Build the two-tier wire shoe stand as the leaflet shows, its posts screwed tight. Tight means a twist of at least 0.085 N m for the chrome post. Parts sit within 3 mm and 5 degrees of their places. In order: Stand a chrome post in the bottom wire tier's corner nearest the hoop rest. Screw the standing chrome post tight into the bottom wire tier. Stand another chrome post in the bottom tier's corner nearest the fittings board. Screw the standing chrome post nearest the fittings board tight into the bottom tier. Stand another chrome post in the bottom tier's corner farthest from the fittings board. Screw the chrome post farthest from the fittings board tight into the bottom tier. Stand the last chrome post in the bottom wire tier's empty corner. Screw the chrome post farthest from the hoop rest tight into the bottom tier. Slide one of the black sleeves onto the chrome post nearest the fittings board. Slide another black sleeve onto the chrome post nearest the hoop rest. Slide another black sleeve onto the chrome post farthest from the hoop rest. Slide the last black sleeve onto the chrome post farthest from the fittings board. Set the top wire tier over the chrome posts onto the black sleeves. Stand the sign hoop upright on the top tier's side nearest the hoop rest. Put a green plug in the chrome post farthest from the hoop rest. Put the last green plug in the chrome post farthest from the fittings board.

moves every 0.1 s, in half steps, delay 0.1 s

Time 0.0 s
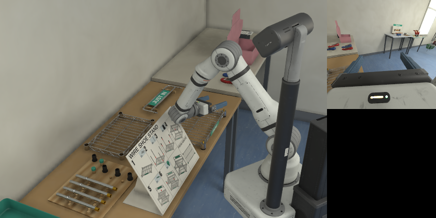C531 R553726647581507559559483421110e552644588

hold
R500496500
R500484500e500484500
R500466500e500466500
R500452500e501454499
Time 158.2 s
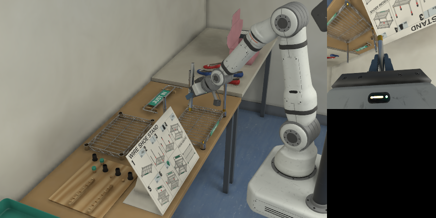C531 R520711629448568552423488438015e596600555

R536582537506506494500
R538586538506506494500
R539588537505506496500
R539586537505506496500
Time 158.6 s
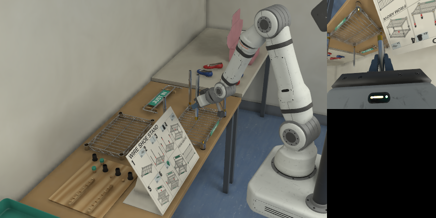C531 R527729637453567557420494441015e586606569

R539586537506506497500
R538586538506504497500
R536586537505504499500
R533584538505506499500
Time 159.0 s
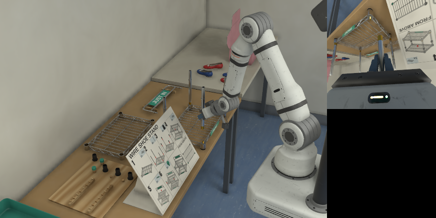C531 R535748645456566561418498443015e577617587

R522582534505504499500
R509578528504502500500
R499562521
R495544513
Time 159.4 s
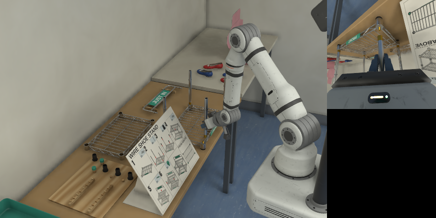C531 R539765652458564564416500445015e571633603

R496522507
hold
hold
R501498498
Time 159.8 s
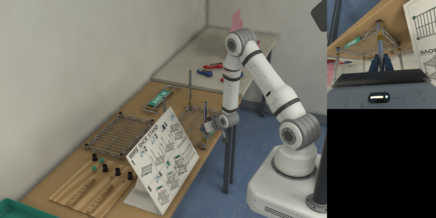C531 R538770653458564564416500445015e569639607

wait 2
R500500500
R499502502
R495504504
R495504504
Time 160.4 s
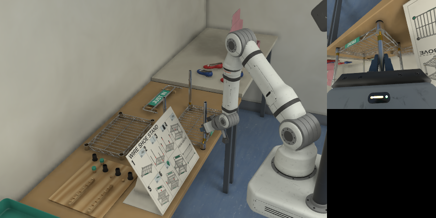C531 R538770654458564564416500445015e568639607

R495504504
R497504505
R498506503
R500506500
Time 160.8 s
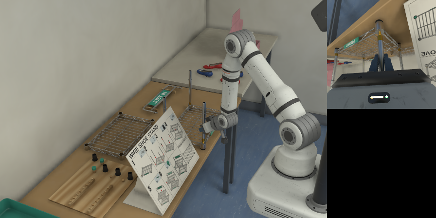C531 R537771655458564564416500445015e568640608

R500508500
R500508500
R500508500
R501508498
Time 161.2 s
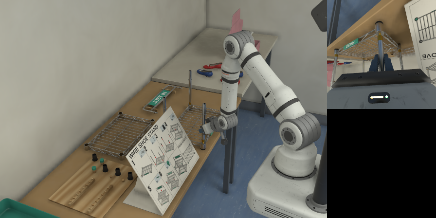C531 R537773655458564565416500445015e567642609

R501508498
R501508498
R500506500
R500498500
